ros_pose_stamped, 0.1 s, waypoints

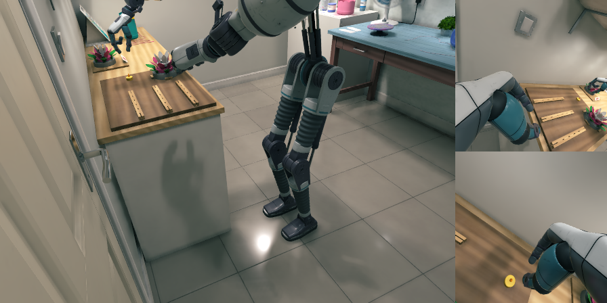R 638 -642 983, -1 -1 -100, 100 3 -1, 11, tips 21 36 153, 23 81 155, 9 54 93. L 511 112 1080, -25 -79 -57, -97 20 14, 16, tips 22 -32 153, 23 -83 155, 9 -55 92. Base. Camera 791 1078 1398, -31 -77 -56, -91 41 -7
right_pose: {position: {x: 0.6376, y: -0.6424, z: 0.9833}, orientation: {x: -0.695, y: -0.719, z: 0.005, w: 0.000}}
right_gripper: {position: 0.0113}
right_thumb: {thumb_x: 0.0214, thumb_y: 0.0358, thumb_z: 0.1533}
right_index: {index_x: 0.0230, index_y: 0.0806, index_z: 0.1549}
right_middle: {middle_x: 0.0088, middle_y: 0.0543, middle_z: 0.0932}
left_pose: {position: {x: 0.5115, y: 0.1120, z: 1.0799}, orientation: {x: 0.584, y: -0.665, z: 0.242, w: 0.397}}
left_gripper: {position: 0.0162}
left_thumb: {thumb_x: 0.0217, thumb_y: -0.0325, thumb_z: 0.1532}
left_index: {index_x: 0.0226, index_y: -0.0835, index_z: 0.1553}
left_middle: {middle_x: 0.0087, middle_y: -0.0546, middle_z: 0.0925}
base: {forward: 0.0000, left: 0.0000, turn_left: 0.000}

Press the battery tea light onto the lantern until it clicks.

right_pose: {position: {x: 0.6439, y: -0.6452, z: 0.9099}, orientation: {x: -0.719, y: -0.695, z: -0.001, w: -0.004}}
right_gripper: {position: 0.0122}
right_thumb: {thumb_x: 0.0212, thumb_y: 0.0358, thumb_z: 0.1530}
right_index: {index_x: 0.0226, index_y: 0.0804, index_z: 0.1548}
right_middle: {middle_x: 0.0084, middle_y: 0.0540, middle_z: 0.0932}
left_pose: {position: {x: 0.5120, y: 0.1109, z: 1.0798}, orientation: {x: 0.583, y: -0.664, z: 0.244, w: 0.399}}
left_gripper: {position: 0.0165}
left_thumb: {thumb_x: 0.0216, thumb_y: -0.0326, thumb_z: 0.1532}
left_index: {index_x: 0.0227, index_y: -0.0837, index_z: 0.1560}
left_middle: {middle_x: 0.0086, middle_y: -0.0548, middle_z: 0.0921}
base: {forward: 0.0005, left: -0.0003, turn_left: 0.000}
